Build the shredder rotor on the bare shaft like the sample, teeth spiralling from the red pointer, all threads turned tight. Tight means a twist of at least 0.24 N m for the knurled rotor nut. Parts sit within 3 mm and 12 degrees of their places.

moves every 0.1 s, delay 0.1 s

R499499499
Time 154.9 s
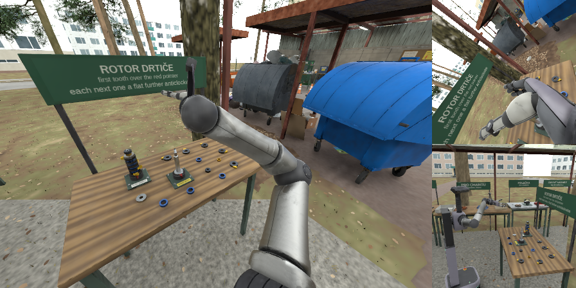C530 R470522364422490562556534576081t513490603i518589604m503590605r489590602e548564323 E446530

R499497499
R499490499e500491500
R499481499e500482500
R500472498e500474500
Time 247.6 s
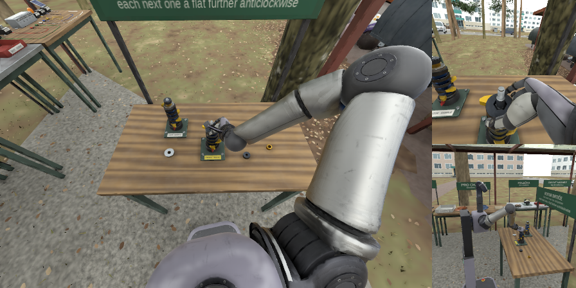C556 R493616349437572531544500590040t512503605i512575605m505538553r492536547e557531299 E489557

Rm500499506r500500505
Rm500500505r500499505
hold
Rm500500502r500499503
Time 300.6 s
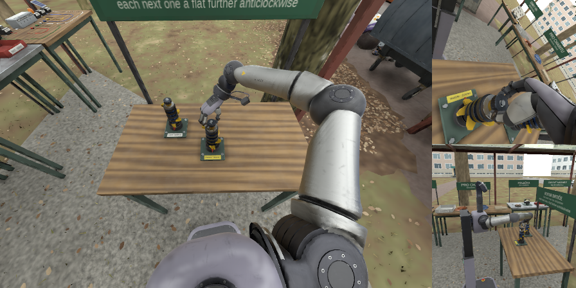C556 R492608349502600501403502474030t514517605i520559605m506560605r492536547e565548305 E489557

R498499500500558502500e506455474
R499499500501535502500
R499499500500516502500
Rt500507499i500498500m500497500
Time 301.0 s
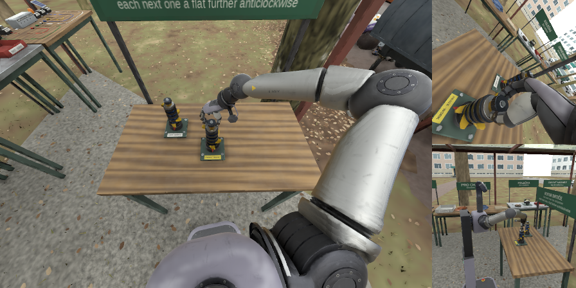C556 R492608349500600500406500534030t512517604i520559605m505559605r492536547e567536299 E489557

R499499501500501500500
Rt501508499
Rt501509498m500496498
R498499500500490499500t500505499i500498499m500498499
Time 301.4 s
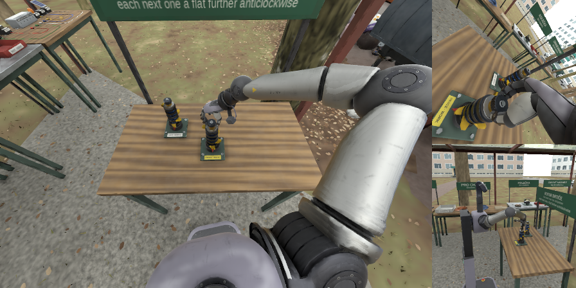C556 R492608349500600500407500536030t512517604i520559605m505560606r492536547e567536298 E489557

R498499500500471499500t500501500i500499500m500500501
R499499500500452500500t500499500i500502500m500502500
R499500500500442501500t499498500i500503500m500503500
R499500500500438501500t499497500i500504500m500504500
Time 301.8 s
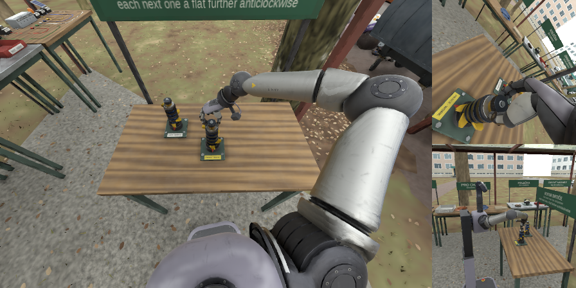C556 R492608349501600500400501500033t513515605i520561605m505561606r492536547e566547304 E489557

R498500499500437501500t499495500i500506500m500507500r500499502
R499499498500437500500t500497500r500499504
R499499498500437500500r500499504
R499499498499437500500m500501500r500499505
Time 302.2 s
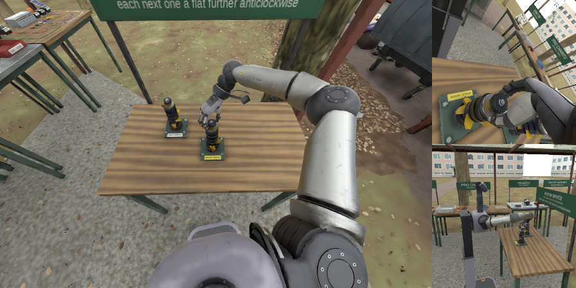C556 R492608349500600501427501432043t512511605i520567605m505568606r492535550e551555312 E489557

R499499498499437500500r500499504
R499499498500438499500r500499503
R500499498500438499500r500500502
R500498498500447499500t500505500i500495500m500495500
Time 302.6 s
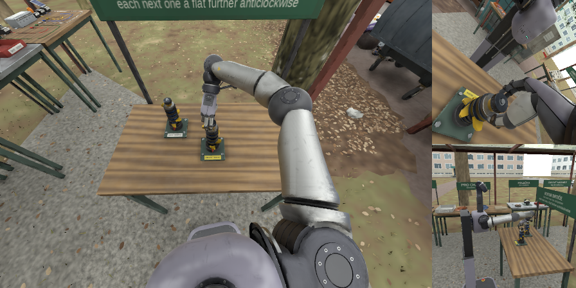C556 R492608349499600500494500400044t512511605i520567605m505568606r492534555e533558315 E489557

R500498498500467499500
Rt500505500i500495500m500495500
R500499499500496500500t500504500i500495500m500494500
Rt500504500i500495500m500494500
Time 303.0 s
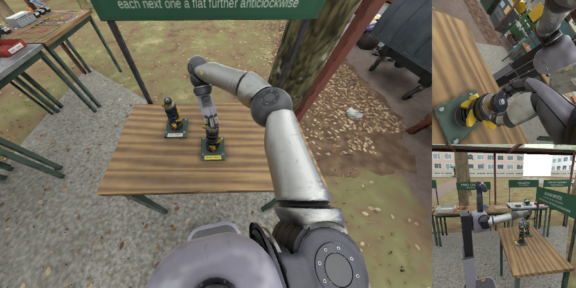C556 R493608349500600500532500405034t513516605i520562605m505563606r492534555e528557315 E489557

Rt500501500i499500500m500494500
Rt500503499i499498499m500498499
Rt501508498i499496499m500497498r500500498
Rt501509498
Rr500500497
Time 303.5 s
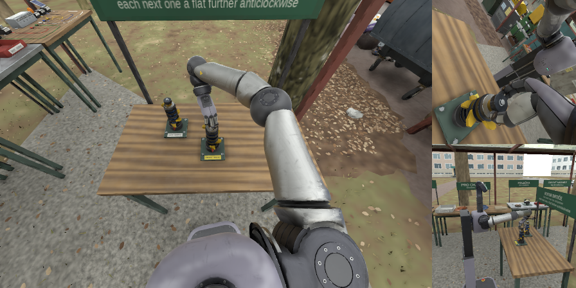C556 R492608349500600499532500405031t513518604i520561605m505561605r492534554e528557315 E489557

R499499499501510500500i500495499m500495498
R499499499501529500500t500507499r500500498
R500499499500548500500m500495499r500500498
R500499500500558500500t500508499r500500498
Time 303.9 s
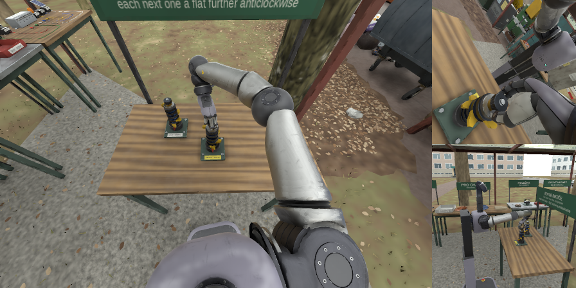C556 R492608349500600501513501401030t512518604i520561605m505560605r492534552e533557315 E489557

R500499500500562500500r500500498
R499499499500563500500t502509499r500500498
R499499499500563500500r500500498e558495487
R499499499500562501500
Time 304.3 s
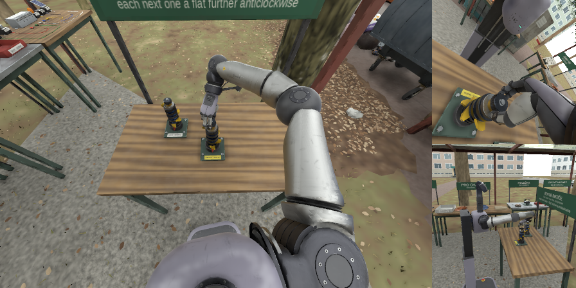C556 R492608349501600501443501418030t512518604i521561605m505560605r492534549e551555313 E489557

R499499499500562501500
R499499499500563501500r500501499
R498499499500563501500
R498499498500562501500
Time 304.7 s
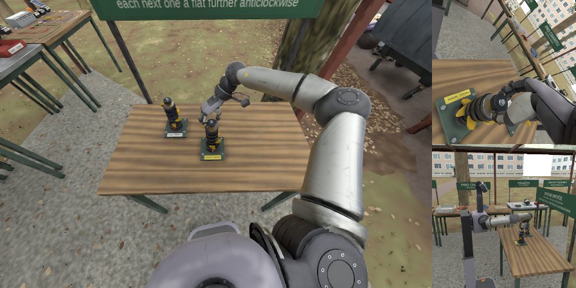C556 R492608349501600501402501480030t512518605i521561605m505560605r492535548e567550305 E489557

R498499498500552502500e506460478
R498498499500533502500t502509498r499501499
hold
hold
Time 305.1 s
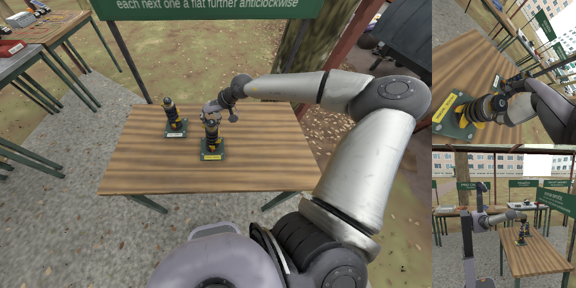C556 R492608349500600500406500534030t511517604i520560605m505560605r491536547e568539299 E489557

R498499499
hold
Rt504510499
R498499499500491500500t502506499i499498500m500498499
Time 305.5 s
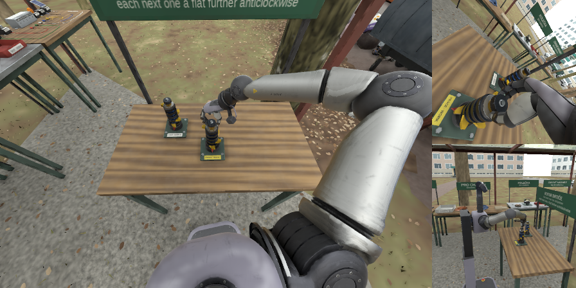C556 R492608349500600500407500536030t511517604i520560605m505560605r491536547e568539298 E489557

R498499499500471499500t500501500i500499500m500499500
R498499499500453499500t500499500i500502500m500502500
R498499499500441500500t499498500i500503500m500503500
R499500499499438501500t499497500i500504500m500505500
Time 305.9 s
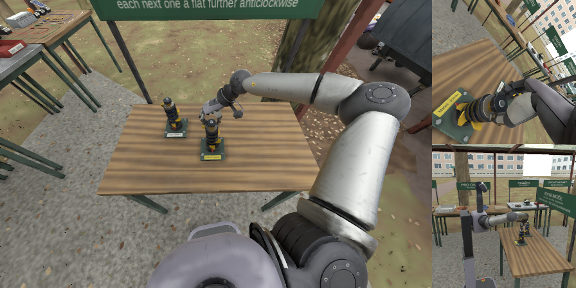C556 R492608349501600501400501491034t512515605i520562605m505561605r491536547e567549304 E489557

R499500499499437501500t500495500i500505500m500507500r500499502
R499499499499437501500m500505500r500499504
R499499498500437501500t501498500i500503500r501499504
R499499498500438500500r501499505
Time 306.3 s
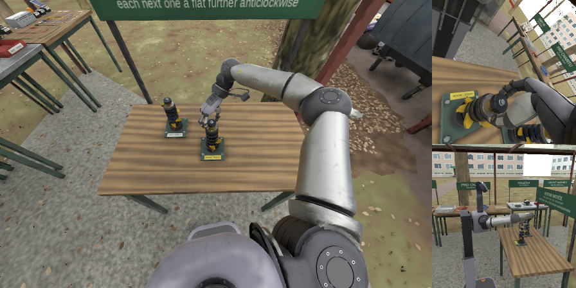C556 R492608349500600500434500425043t512511605i520566605m505567605r491535550e552556312 E489557

R499499498500438500500r500499505
R499499498500438499500
R499499498500437499500r500500502
R500499498500447499500t500505500i500495500m500495500r500500501e464495498
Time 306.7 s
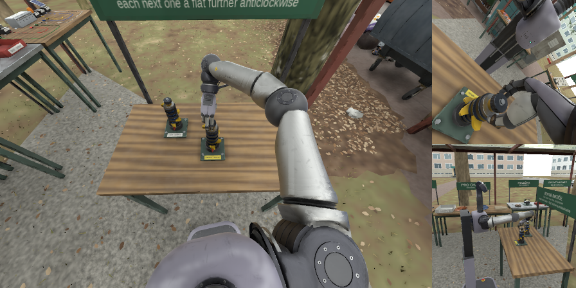C556 R492608349499600500504500400044t512511605i520567605m505568605r491534555e533558315 E489557

R500498499500467499500
Rt500505500i500495500m500495500
Rt500505500i500495500m500495500
Rt500504500i499500500m500495500
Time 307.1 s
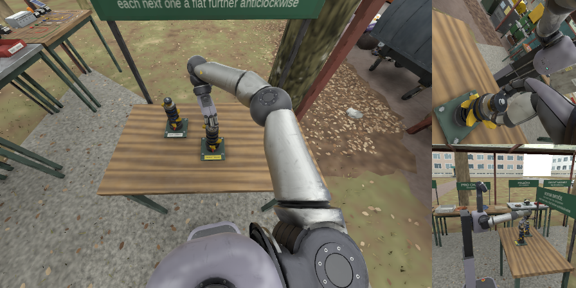C556 R492608349500600500532500405033t512516605i520562605m505562605r491534555e528557315 E489557

Rt500505500m500497500
Rt500502499i500498499m500499499
Rt501506499i500495500m500496499r500500499
R500500499t501508498m500495498r500500497
Ri499495499m500494498
R500500499500509500500t501509498i499495499
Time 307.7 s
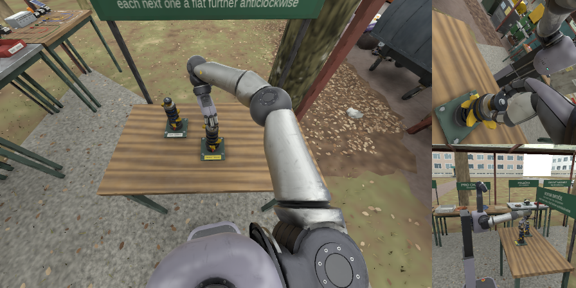C556 R492608349500600500532500405030t512518604i520561606m505560605r491534553e528557315 E489557

R499500499500529500500r500500498
R499499499500547500500r500500498
R500499499500558500500r500500498
R500499499500562500500t501510498i500495499r500500498
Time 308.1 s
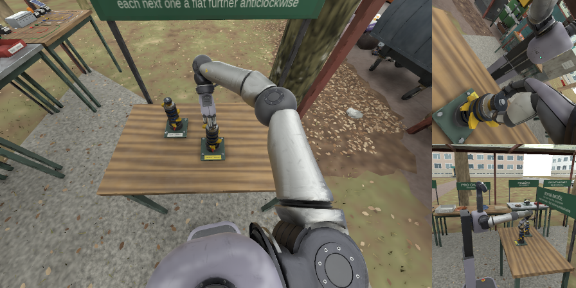C556 R492608349500600500496500400030t512518604i520561605m505560605r491534551e536557315 E489557

R499499499500563500500r500501498
R499499499500563500500r500501498e560495486
R499499499500562501500
R499499499500562501500
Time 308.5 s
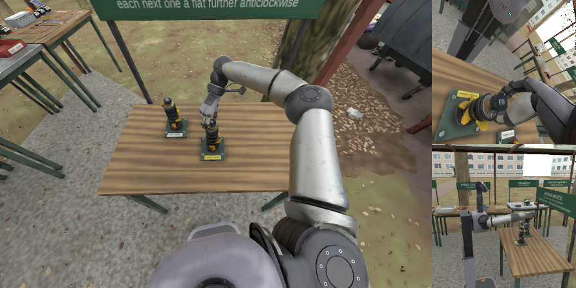C556 R492608349501600500428501430029t512518604i520560605m505560605r491535549e556554311 E489557

R498499499500562501500t502510498r500501499
R498499498500563500500
R498499498500563501500
R498498498500553502500
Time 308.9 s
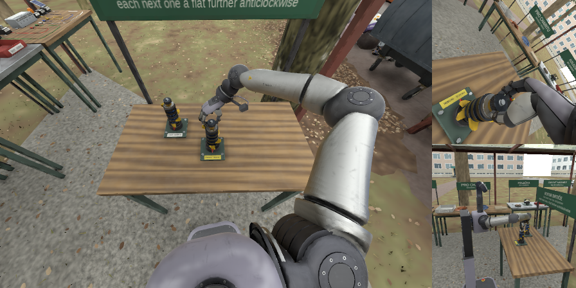C556 R492608349502600500400502499029t512518604i520560605m505560605r491536548e568546302 E489557

R498498498500533502500
hold
hold
Rt504511498m500495499
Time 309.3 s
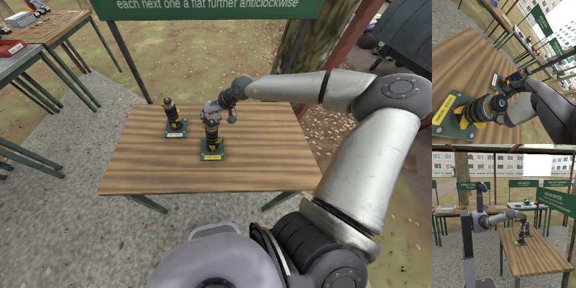C556 R492608349500600500407500536030t511518604i520560605m505560605r491536547e569540298 E489557

hold
R497499499500490499500t502506500i499498500m500497500
R497499499500470499500t500501500i500499500m500500499
R498499499500452499500t499499500i500501500m500502500
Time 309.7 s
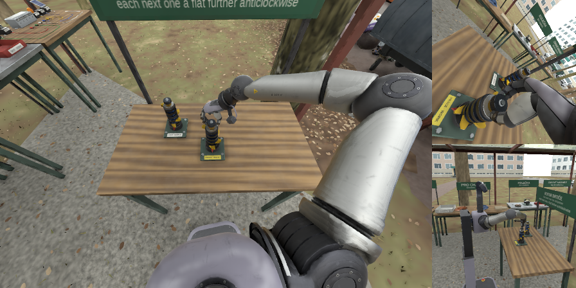C556 R492608349500600500405500531030t512517605i520560605m505559605r491536547e569543300 E489557

R499499500500441500500t499498500i500503500m500503500
R499500500500438501500t499497499i500504500m500504500
R498500499499437501500t500495500i500505500m500506500r500499502
R498499498500437501500i500504500r500499504
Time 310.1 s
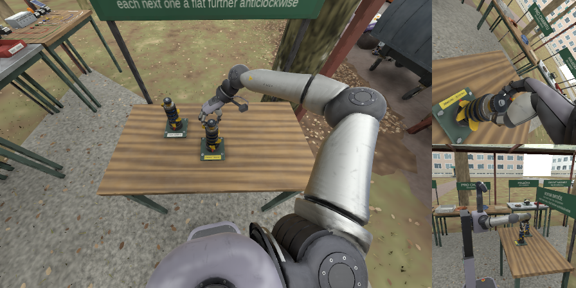C556 R492608349501600500407501463037t511514604i520564605m505563605r491536547e561554309 E489557

R498499498500437501500t501498500i500503500r500498505
R499499498500438500500r500499505
R499499498500438500500t501500500
R499499498500438499500r500500503
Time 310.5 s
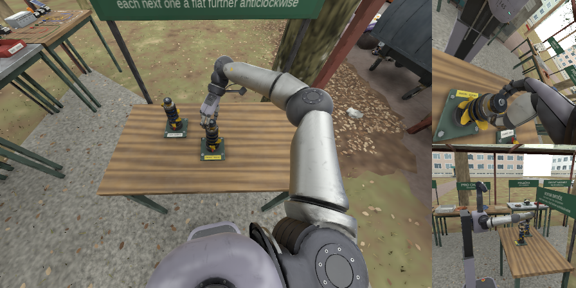C556 R492608349499600501458500409043t512511604i520567605m505567605r491534553e542558315 E489557

R499499498500437499500
R500499498500447499500t500505500i500495500m500495500e463495499
R500498498500467499500
Rt500505500i500495500m500495500
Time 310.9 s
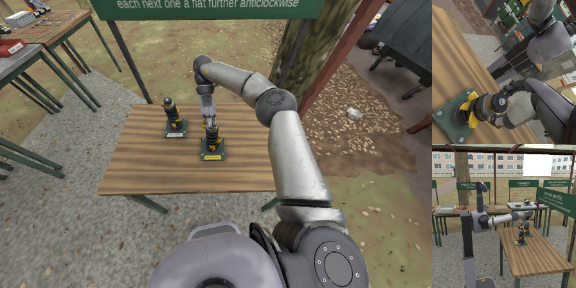C556 R492608349499600500520500402042t512512604i520566605m505566605r491534555e531558315 E489557

Rt500504500i500495500m500495500
Rt500504500i500495500m500495500
R500499500500500500500t500504500i500501500m500495500
Rt501502500i500499500m500499500
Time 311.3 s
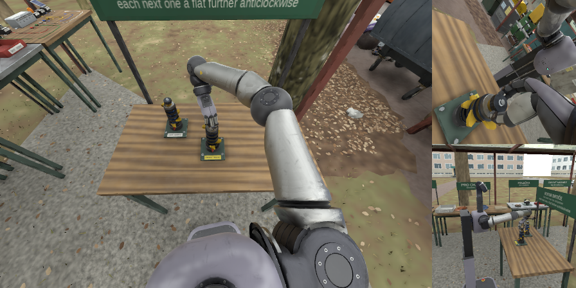C556 R492608349500600500532500405031t512517605i520561606m505560605r491534556e528557315 E489557

Rt501506499i499496499m500498499r500500498
Rt501508498i499494499m500496498
Rt501506499i499495499m500497499r500500497
R499500499500509500500
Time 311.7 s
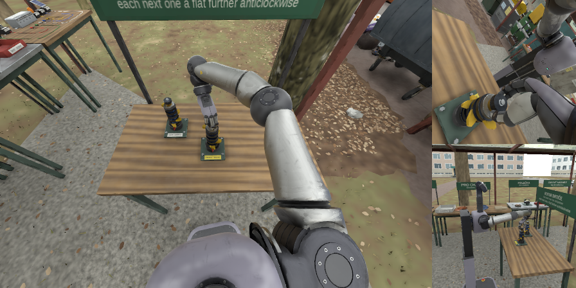C556 R492608349500600500532500405030t512518604i520561605m505560605r491534553e528557315 E489557

R499500499501529500500t501506499m500496499r500500498
R499500499500548500500r500500498
R500499499500558500500r500500498
R499499499500561500500t501508498i500495499r500500498
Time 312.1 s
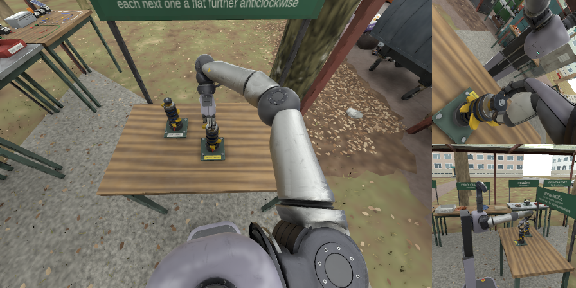C556 R492608349500600500486500401030t512518604i520561605m505560605r491534551e536557315 E489557

R499499499500562500500r500501498
R499499499500563500500r500501498e559496487
R499499499500563501500m500496499r500501498
R499499499500563501500
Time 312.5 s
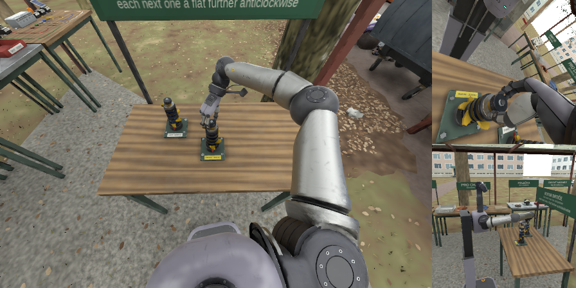C556 R492608349501600501422501437029t512518604i521560605m505560605r491535548e556555311 E489557

R499499499500563501500
R498499499500563501500r500501499
R498499499500562501500
R498498498500552502500e506459477
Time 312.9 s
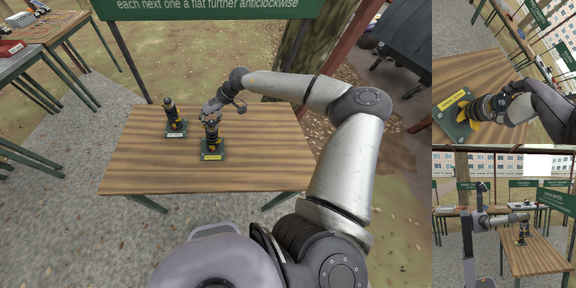C556 R492608350502600501400501508029t512518604i521560605m505559605r491536547e569547302 E489557

R498498499500533502500
Rt504509499
hold
hold
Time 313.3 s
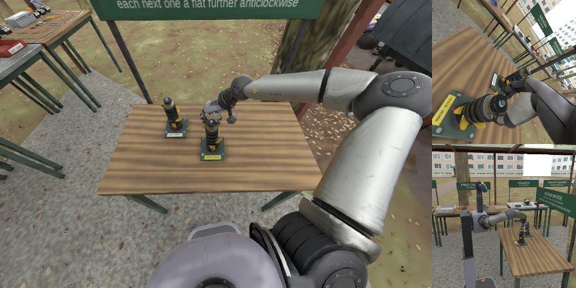C556 R492608349500600500407500536030t510517604i520559605m505559605r491536547e568539299 E489557

hold
R498499498500477499500t503506499i499498500m500498499
R498499498500454499500t500501500i500499500m500499500
R499499498499436500500t500499500i500501500m500502500
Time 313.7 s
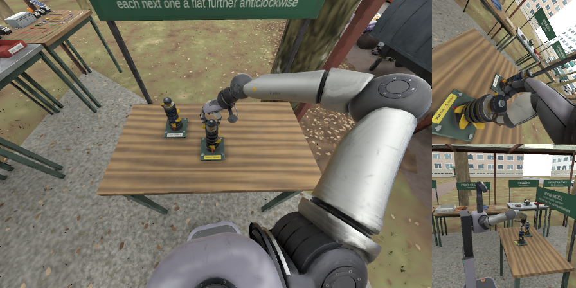C556 R492608349501600500403501523030t511517604i520560605m505559605r491536547e569540300 E489557

R499499498499430501500t498498500i500503500m500503500
R499500498499428501500t498496500i500504500m500504500
R499499499500428501500t499495500i500505500m500506500r500499502
R500499499500428501500t501496500i500504500r500499504
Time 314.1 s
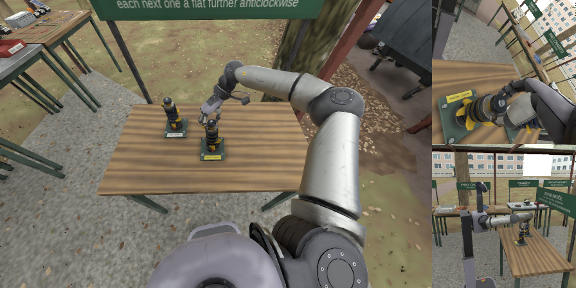C556 R492608349501600501424501435039t510513604i520564605m505564605r491536547e555555311 E489557

R500499498500428500500t502498500i500503500m500504500r500498505
R500499498500428500500r500499505
R499499499500430499500t501505500i500497500m500497500r500499505
R499499499500449499500t501506500i500495500m500495500
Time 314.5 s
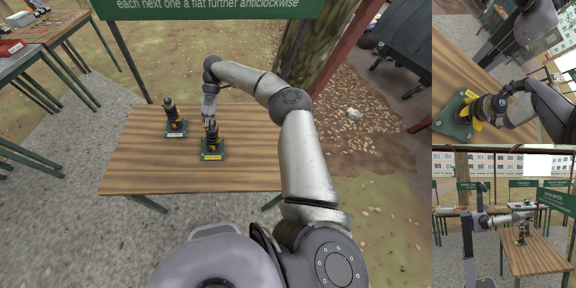C556 R493608349498600500500500400042t512512604i520566605m505567605r491534554e535558315 E489557

hold
R501499499500491499500t500505500i500495500m500495500
Rt500504500i500495500m500495500
Rt500504500i499500500m500495500
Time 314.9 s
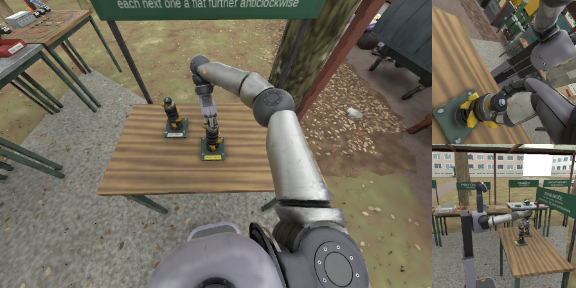C556 R493608349499600500524500403031t512517605i520561605m505561605r491534556e530558315 E489557

Rt500502500i499499500m500499500
Rt501506499i499497499m500498499r500500499
R500499499500502500500t501510498i500494499m500496498r500500497
R500499499500517500500
R500499499500536500500t501510498i500493499m500494499
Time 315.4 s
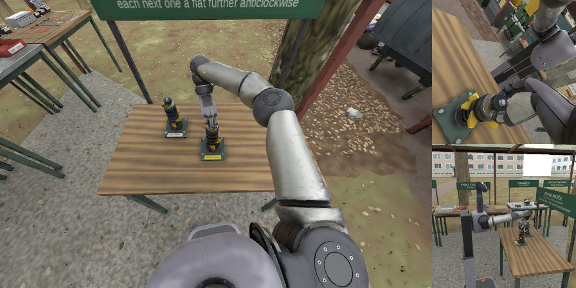C556 R493608349500600500523500403030t512518605i520561605m505561605r491534554e530558315 E489557

R500499498500550500500t502510498i499494499r500500498
R499499498500556500500r500500498
R499499498500558500500t504510498m500494498r500500498
R499499498500556500500
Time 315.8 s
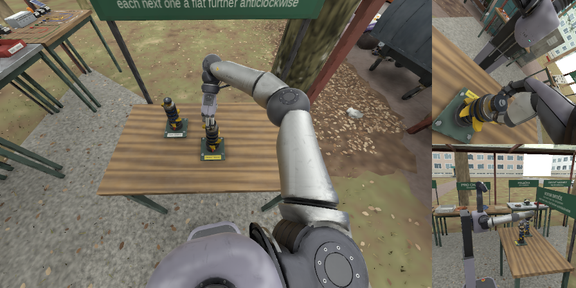C556 R493608349500600500465500406029t510518604i521560605m505561606r491534551e545557314 E489557

R499499498499541500500t506511498r500500498
hold
R498499499
Rt508511498r500501498
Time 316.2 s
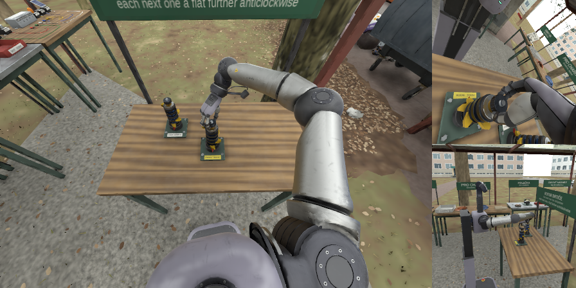C556 R492608349500600500428500430029t509518604i520560605m505560605r491534549e554556312 E489557

hold
R499499498500502500500t508513498i499494499r500501499
R499499498501513500500t508519495i498491498m499492497r500501499
R499499498501525500500
